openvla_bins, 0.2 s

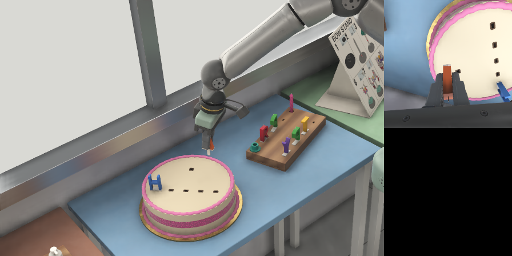R 42 39 1599, -8 77 64, -40 56 -73, 12. Camera 1882, -10 -82 -56

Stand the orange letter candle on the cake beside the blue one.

98 144 111 125 105 113 21
